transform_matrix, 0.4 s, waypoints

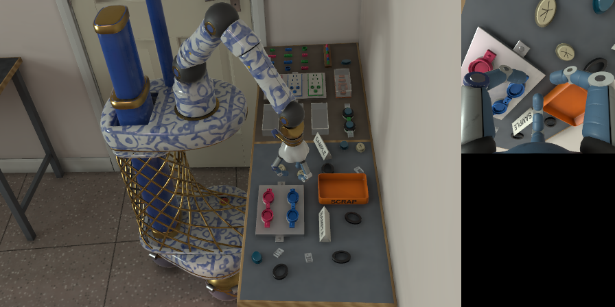R 405 -271 822, 1 6 -100, 98 18 2, 39, tips 0 -28 133, 23 14 132, -24 14 133. Base. Camera 453 -1505 2035, -14 73 -67, 99 10 -11
matrix: -0.178 0.984 0.014 0.405 0.982 0.177 0.060 -0.271 0.057 0.024 -0.998 0.822; gripper: 0.039; thumb: 0.000 -0.028 0.133; index: 0.023 0.014 0.132; middle: -0.024 0.014 0.133
base: 0.000 0.000 0.000

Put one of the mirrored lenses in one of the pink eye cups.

matrix: 0.229 0.973 -0.004 0.413 0.973 -0.229 -0.001 -0.126 -0.002 -0.004 -1.000 0.802; index: 0.024 0.014 0.132; middle: -0.024 0.013 0.133
